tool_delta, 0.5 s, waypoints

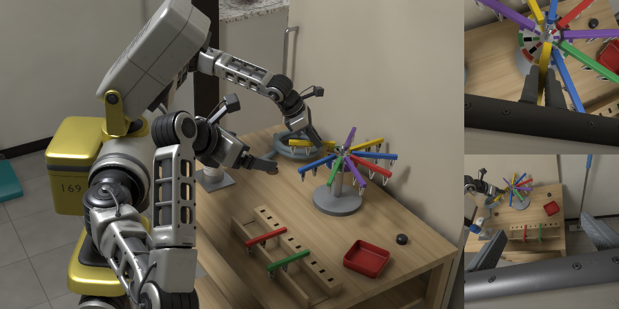R 38 690 1050, 63 55 55, 64 5 -77, 110. L 256 1022 1604, 57 82 -4, -6 0 -100, 11. Base. Camera 1236, 0 55 83, 100 -1 0

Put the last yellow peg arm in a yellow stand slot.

R500500500 L497501503500500500489 B500500500
